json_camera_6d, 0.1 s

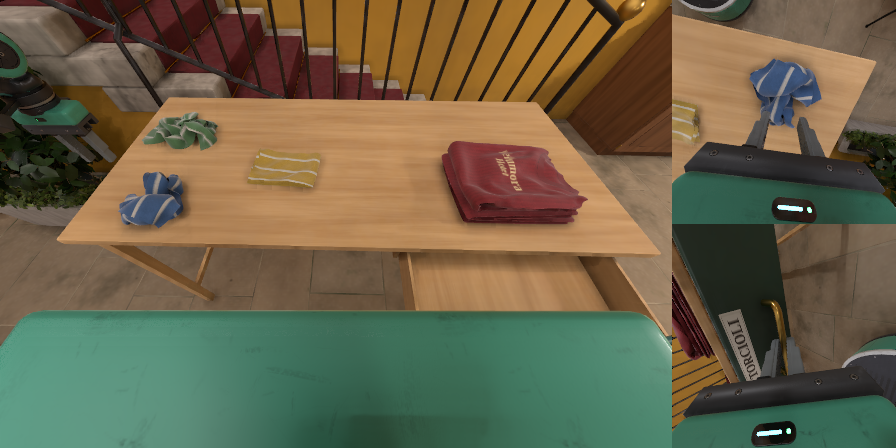R 505 362 550, 1 -37 93, 0 93 37, 10. L -562 -162 530, 0 54 84, -100 -1 1, 41. Base. Head 0 57. Camera 1383, 0 -54 -84
{"right": {"position": [0.505, 0.362, 0.550], "rotation": [1.000, 0.001, -0.010, 0.003, 0.930, 0.368], "gripper": 0.010}, "left": {"position": [-0.562, -0.162, 0.530], "rotation": [-0.013, 0.844, -0.537, -1.000, -0.010, 0.007], "gripper": 0.041}, "base": [0.000, 0.000, 0.000], "head": [0.002, 1.001]}

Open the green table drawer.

{"right": {"position": [0.504, 0.374, 0.538], "rotation": [1.000, -0.013, -0.020, 0.020, 0.928, 0.371], "gripper": 0.007}, "left": {"position": [-0.563, -0.162, 0.530], "rotation": [-0.013, 0.844, -0.537, -1.000, -0.010, 0.008], "gripper": 0.041}, "base": [0.000, 0.000, 0.000], "head": [0.002, 0.999]}
